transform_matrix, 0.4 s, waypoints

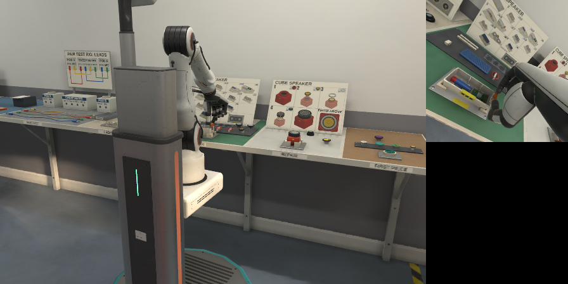R 514 122 69, 3 -1 -100, 99 10 3, 12, tips 25 42 155, 25 86 158, 9 64 89, -14 61 80, -31 59 72. Base. Camera -1022 -698 493, 85 45 -29, 47 -88 0
matrix: -0.103 0.994 0.034 0.514 0.995 0.103 -0.009 0.122 -0.012 0.033 -0.999 0.069; gripper: 0.012; thumb: 0.025 0.042 0.155; index: 0.025 0.086 0.158; middle: 0.009 0.064 0.089; ring: -0.014 0.061 0.080; little: -0.031 0.059 0.072
base: 0.000 0.000 0.000

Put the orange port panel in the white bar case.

matrix: -0.070 0.997 0.020 0.514 0.996 0.069 0.051 0.122 0.050 0.024 -0.998 0.067; gripper: 0.000; thumb: 0.025 0.046 0.153; index: 0.025 0.082 0.156; middle: 0.009 0.063 0.094; ring: -0.014 0.060 0.083; little: -0.030 0.058 0.075
